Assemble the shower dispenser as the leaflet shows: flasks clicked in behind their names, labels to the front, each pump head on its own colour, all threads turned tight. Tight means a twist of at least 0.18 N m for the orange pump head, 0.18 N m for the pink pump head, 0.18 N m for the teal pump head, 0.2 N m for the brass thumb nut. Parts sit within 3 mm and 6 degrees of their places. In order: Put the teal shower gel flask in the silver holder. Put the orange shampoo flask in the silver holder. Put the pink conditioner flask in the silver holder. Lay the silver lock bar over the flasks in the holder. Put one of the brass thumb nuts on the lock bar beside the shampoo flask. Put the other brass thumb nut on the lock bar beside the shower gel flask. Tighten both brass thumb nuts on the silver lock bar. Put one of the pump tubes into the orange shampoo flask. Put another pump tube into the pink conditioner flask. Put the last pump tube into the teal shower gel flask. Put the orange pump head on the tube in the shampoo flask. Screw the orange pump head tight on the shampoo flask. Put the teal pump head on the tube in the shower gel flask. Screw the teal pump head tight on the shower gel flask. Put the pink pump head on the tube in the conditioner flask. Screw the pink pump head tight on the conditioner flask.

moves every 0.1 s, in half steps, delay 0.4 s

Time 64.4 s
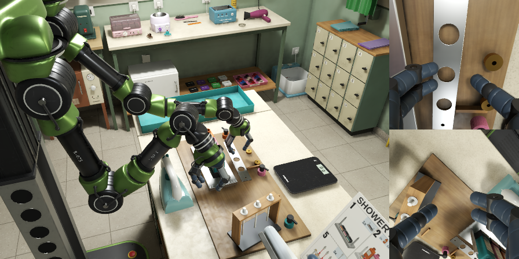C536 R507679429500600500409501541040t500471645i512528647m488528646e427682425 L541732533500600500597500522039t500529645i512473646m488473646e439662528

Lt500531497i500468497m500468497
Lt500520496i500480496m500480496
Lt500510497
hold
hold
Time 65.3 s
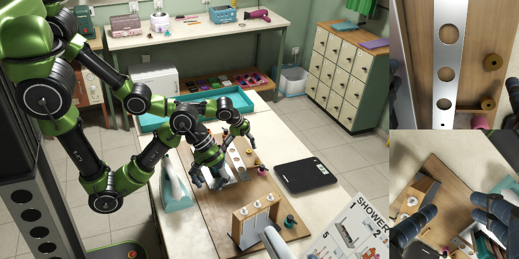C536 R506679429501600500409501541040t500471645i512528647m488528646e427682425 L541732533500600500597500522126t500574645i512427647m488427647e439662528

Lt500489500i500511500m500511500
Lt500489500i500511500m500511500
Lt500489500i500511500m500511500
Lt500489495i500511496m500511496
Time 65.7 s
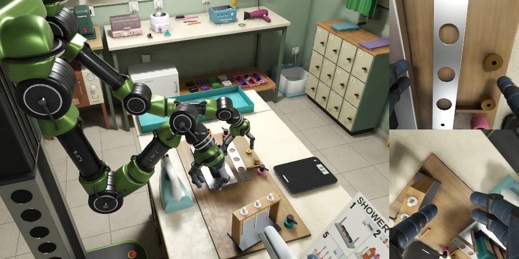C536 R506679429501600500409501541040t500471645i512528647m488528646e427682425 L541732533500600500597500522105t500562646i512439647m488439647e439662528

Lt500489491i500511492m500511492
Lt500487485i500513486m500513486
Lt500488488i500512487m500512487
Lt500495497i500501499m500501499
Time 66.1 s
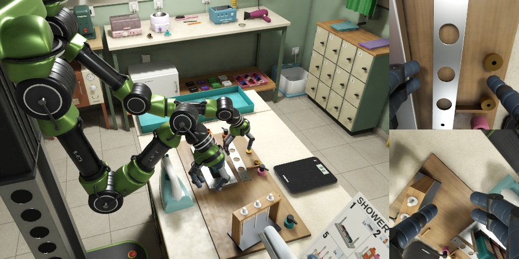C536 R506679429501600500409501541040t500471645i512528647m488528646e427682425 L541732533500600500597500522078t500548646i512452647m488452647e439662528

Lt500491497i500505499m500505499
Lt500497498i500503497m500503497
Lt500499497i500502495m500502495
Lt500501499i500500497m500500497
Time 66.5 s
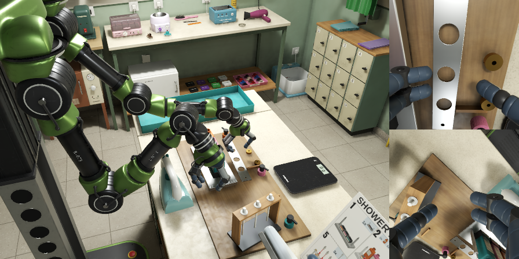C536 R506679429501600500409501541040t500471645i512528647m488528646e427682425 L541732533500600500597500522046t500532631i512469633m488469633e439662528

Li500501500m500501500
L496502501
L494504501502500498500
L494508501i500501500m500501500
L494510499
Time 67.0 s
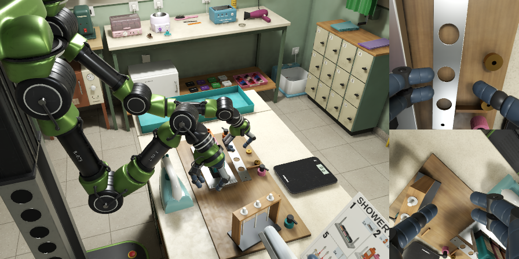C536 R506679429501600500409501541040t500471645i512528647m488528646e427682425 L541732533500600500597500522041t500529629i512470630m488470630e439662528

L492512498500500500500
L492514498
L492516500
L492516500
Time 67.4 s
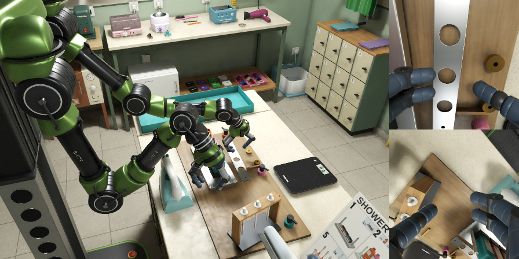C536 R506679429501600500409501541040t500471645i512528647m488528646e427682425 L541733533500600501597500522040t500529629i512472631m488472631e438662528

L490518500
L492514498
L494508499
hold
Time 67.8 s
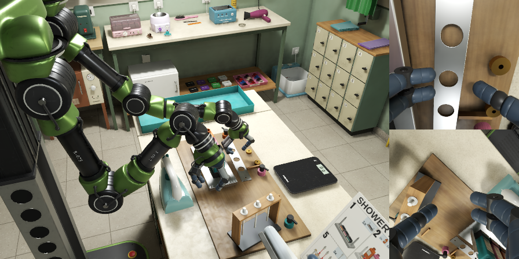C536 R507679429501600500409501541040t500471645i512528647m488528646e427682425 L540736533500600501597500522040t500529629i512472631m488472631e438662528

hold
hold
L494508501498500500500
L492516500
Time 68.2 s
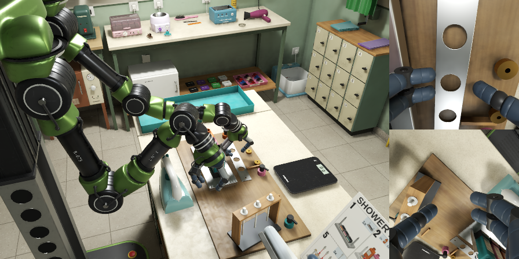C536 R506679429501600500409501541040t500471645i512528647m488528646e427682425 L539738533500600501597500522040t500529629i512472631m488472631e438663528

L492522500
L494520501
L496514501
hold
hold
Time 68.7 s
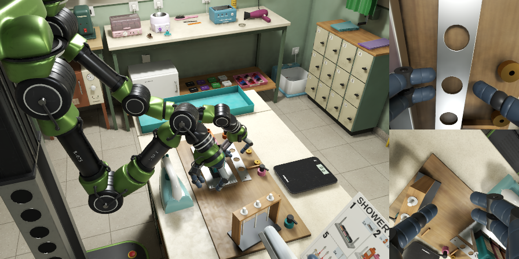C536 R506679429501600500409501541040t500471645i512528647m488528646e427682425 L539740533500600500597500522040t500529629i512472631m488472631e437663528

Lm500499500
hold
Lm500498500
L498500500
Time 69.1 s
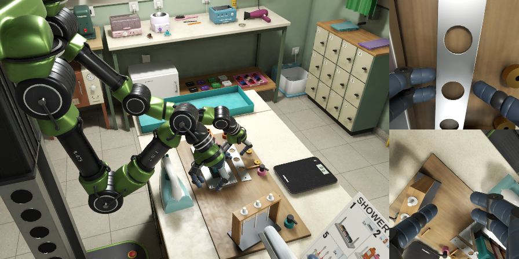C536 R507679429501600500409501541040t500471645i512528647m488528646e427682425 L539743533500600500597500522039t500529629i512472631m488473631e438662528

L498502500
L498504498
L498506500m500498501
L496506499m500497501
L496506499
L496506499
L494508499
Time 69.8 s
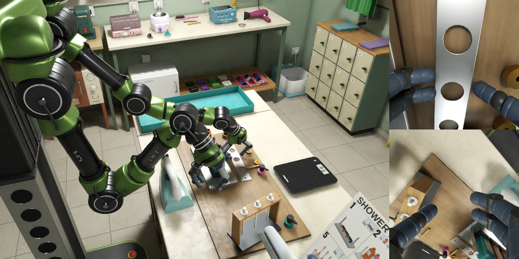C536 R507679429501600500409501541040t500471645i512528647m488528646e427682425 L539743533500600500597500522039t500529629i512472631m488473630e438662528

L498498502500500500500m500496501
L496496501
hold
Lm500496501
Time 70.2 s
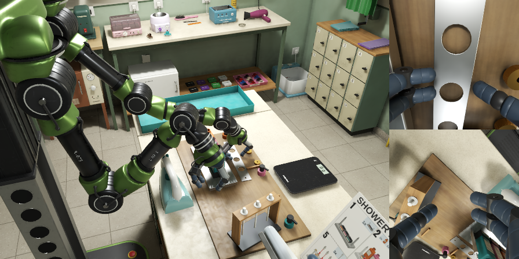C536 R507679429501600500409501541040t500471645i512528647m488528646e427682425 L539744533500600500597500522039t500529629i512472631m488473630e439661528

hold
hold
L494500499
L496500499m500496501
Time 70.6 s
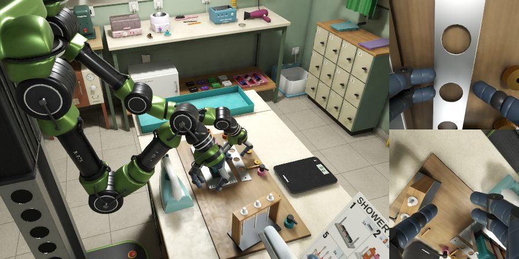C536 R507679429500600500409500541040t500471645i512528647m488528646e427682425 L539744533499600500597501522039t500529629i512472631m488472631e440661528

L498500500
L500500500
hold
L500498500
L500498500500500498500
Lm500498501
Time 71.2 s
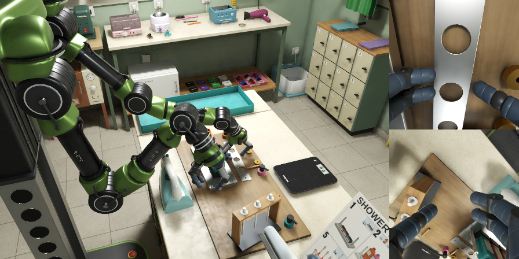C536 R507679429501600500409501541040t500471645i512528647m488528646e427682425 L539744533499600500597501522040t500529629i512472631m488472631e440661528

Lm500499500
hold
Lm500501500
L496500501
L496502501
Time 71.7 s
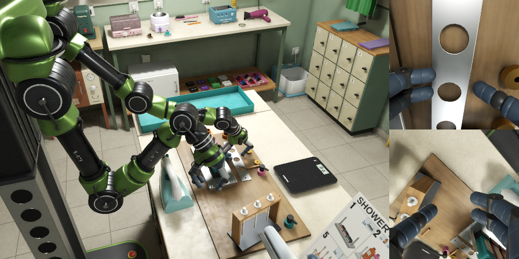C536 R506679429500600500409501541040t500471645i512528647m488528646e427682425 L540744533500600500597500522041t500529629i512472631m488470631e440660528

Lm500501500
L498504502m500501500
L498498502
hold
Lm500501500
hold
Li500499500
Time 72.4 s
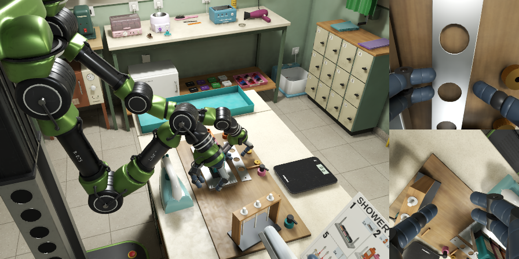C536 R506679429501600500409501541040t500471645i512528647m488528646e427682425 L540744533500600500597500522040t500529629i512472631m488471631e440660528

hold
L500494498497498495500
L510488494490494490500
L517486488484490482500
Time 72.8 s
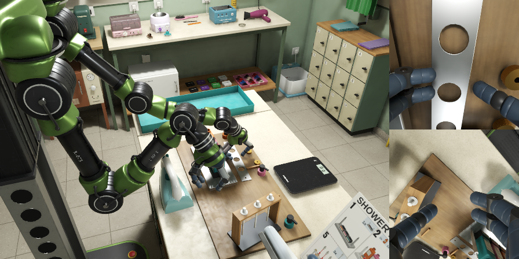C536 R507679429501600500409501541040t500471645i512528647m488528646e427682425 L540744533500600500597500522039t500529629i512472631m488472631e440660528

L524488483479486477500
L527490482477486474500
L526494483477486476500
L522500486479488483500
L516506493486492489500
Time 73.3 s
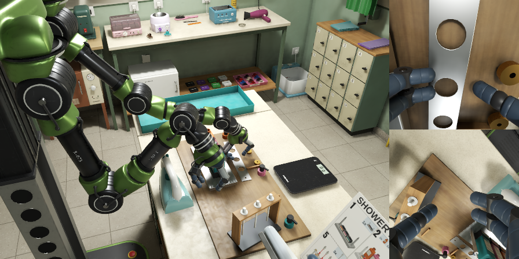C536 R507679429500600500409501541040t500471645i512528647m488528646e427682425 L541743532505600495597497525040t500529629i512472631m488472631e439662528

L511508498
L510506502497498497500
L509500504
L511498505
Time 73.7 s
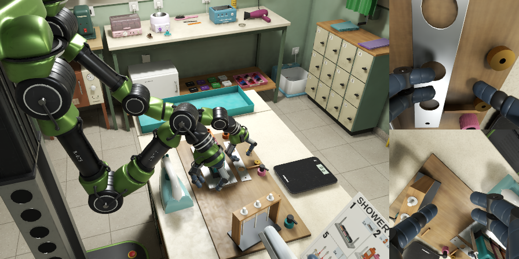C536 R506679429501600500409501541040t500471645i512528647m488528646e427682425 L546742529518597483593488534040t500529629i512472631m488472631e437663529

L509498504
L510496502
L508496502i500501500
L504498501i500503500
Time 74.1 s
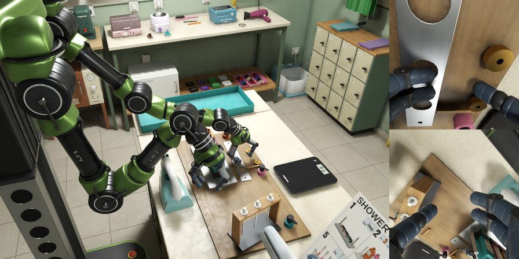C536 R507679429501600500409501541040t500471645i512528647m488528646e427682425 L549743528521596480592487536040t500529629i512472631m488472631e440661530

L500496500502502500500
L496490499504502501500i500504499
L488486499509506504500i500504499
L479486503514512509500i500504499
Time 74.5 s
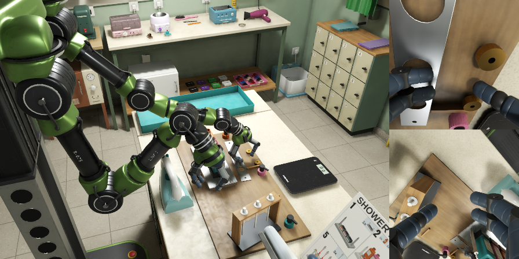C536 R506679429501600500409501541040t500471645i512528647m488528646e427682425 L551743529521596480592487536041t500529629i512470631m488472631e443658530

L470492505519518517500i500501500
L463498508520520521500i500499500
L461502508522520521500
L461504509522518521500
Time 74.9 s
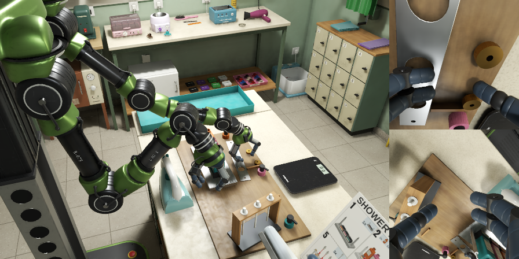C536 R507679429500600500409500541040t500471645i512528647m488528646e427682425 L551742529520596482593487535040t500529629i512472631m488472631e442659530

L467504511518516519500
L478500507
hold
hold
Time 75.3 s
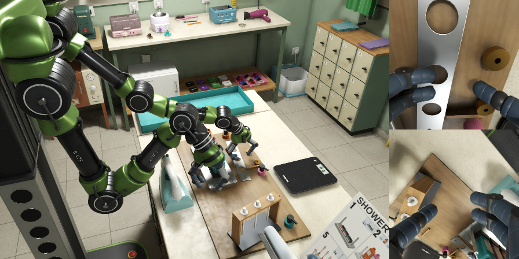C536 R506679429501600500409501541040t500471645i512528647m488528646e427682425 L545742530509599492597494523039t500529629i512473630m488472631e441660529

hold
hold
L496498501
L493500505502500500500
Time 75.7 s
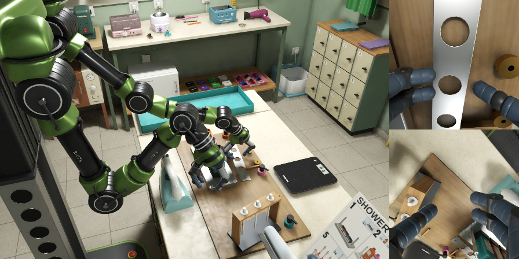C536 R507679429500600500409501541040t500471645i512528647m488528646e427682425 L541742532500600500599500516039t500529629i512472630m488472631e441660528

L491502504
L491502504
L494502501
L496504501
L498504500
L498504500
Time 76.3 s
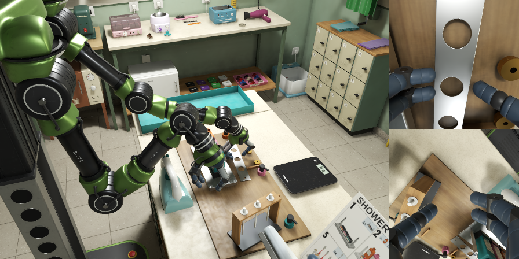C536 R507679429500600500409501541040t500471645i512528647m488528646e427682425 L540743532500600500599500516039t500529629i512472630m488472631e440660528

L498504502
L498504502
L498504502
hold
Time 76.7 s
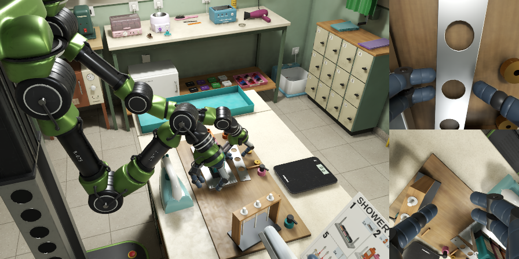C536 R506679429501600500409501541040t500471645i512528647m488528646e427682425 L540744532500600500599500516039t500529629i512472630m488472631e440660528

L496504499
L496504499
L496506499
L498498502
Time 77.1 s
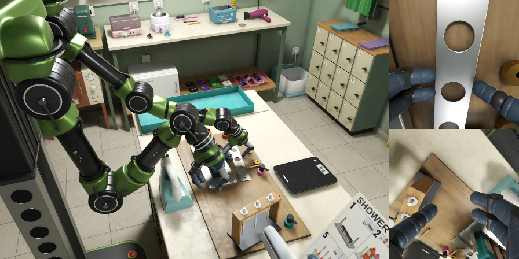C536 R507679429501600500409501541040t500471645i512528647m488528646e427682425 L540745532500600500599500516039t500529629i512472630m488472631e441660528

hold
hold
hold
L496498499
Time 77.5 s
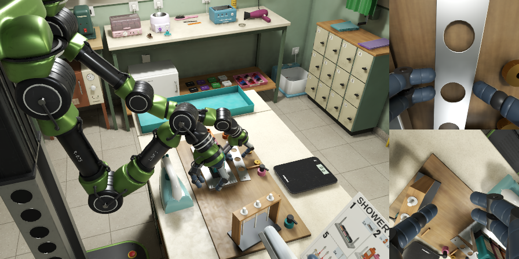C536 R506679429501600500409501541040t500471645i512528647m488528646e427682425 L540745532500600500599500516039t500529629i512472630m488472630e441659528

Li500500501
Lt500495500
hold
Lt500498500
Lt500498499i500503499m500503499
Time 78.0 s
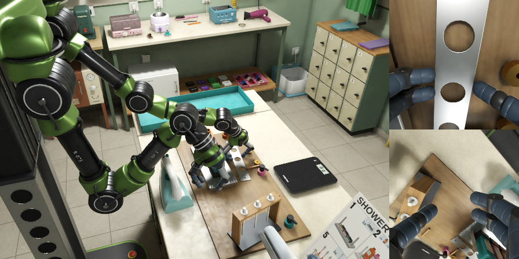C536 R507679429501600500409501541040t500471645i512528647m488528646e427682425 L540745532500600500599500516039t500529629i512472630m488472630e441660528

Li500504498m500504499
Lt500497498i500504498m500504499
Lt500497499i500503499
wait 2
Li500503500
